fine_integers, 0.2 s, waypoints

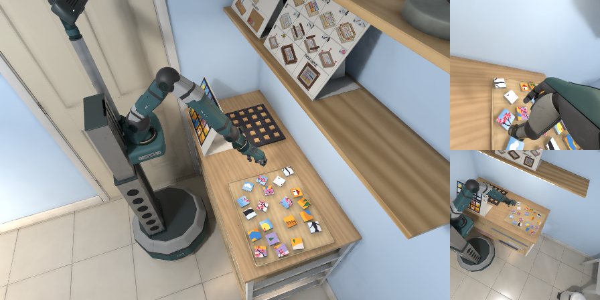R 549 -322 159, 10 10 -99, 69 -72 -1, 36, tips 15 12 124, 15 82 125, 6 43 75. Base. Camera 162 -1058 1227, 19 62 -76, 93 -36 -6
54931,-32169,15879,-28554,-11402,-2019,3589,1529,1178,12442,1517,8190,12535,631,4345,7463,0,0,0

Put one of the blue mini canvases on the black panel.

56369,-33714,9444,-28776,-10635,-2601,3713,1533,1092,12438,1520,8292,12533,665,4374,7429,5,0,0
